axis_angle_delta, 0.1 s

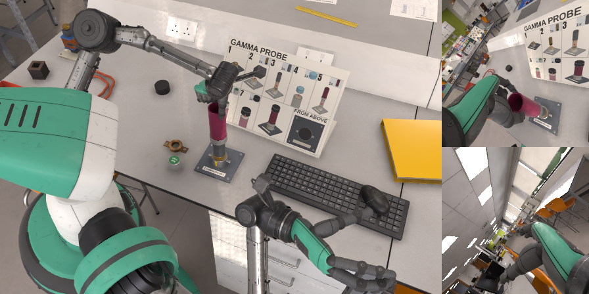R 391 -454 438, 83 -54 17, -56 -82 10, 96, tips 15 -12 123, 21 106 124, 4 106 125, -13 107 122, -28 104 102. L 448 105 260, 0 -1 -100, -23 -97 1, 28, tips 14 -17 125, 18 -75 125, 7 -45 62, -10 -43 56, -22 -41 51. Base. Camera 52 -539 1019, 33 53 -78, 83 -56 -4

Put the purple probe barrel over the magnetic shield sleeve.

right position: 0.0 0.0 0.0
left position: 0.0 0.0 -2.3; rotation: -0.85 0.53 0.07 0.1; gripper: 1.3; thumb: 0.6 -3.2 -0.9; index: 0.1 3.2 -1.1; middle: 0.0 0.1 0.1; ring: 0.0 0.1 0.0; little: 0.1 0.1 0.1
base: 0.0 0.0 0.0
